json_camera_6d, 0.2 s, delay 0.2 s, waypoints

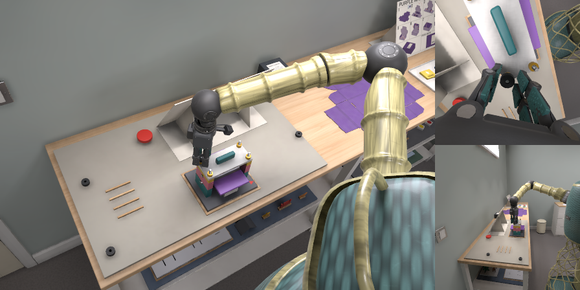R -50 36 1143, -9 62 78, -16 76 -63, 34. Base. Camera 1097, 10 -62 -78
{"arm": {"position": [-0.050, 0.036, 1.143], "rotation": [0.983, 0.180, -0.029, -0.158, 0.763, -0.627], "gripper": 0.034}, "base": [0.000, 0.000, 0.000]}

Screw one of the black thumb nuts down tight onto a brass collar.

{"arm": {"position": [-0.050, 0.036, 1.143], "rotation": [0.924, 0.344, -0.167, -0.372, 0.703, -0.606], "gripper": 0.014}, "base": [0.000, 0.000, 0.001]}
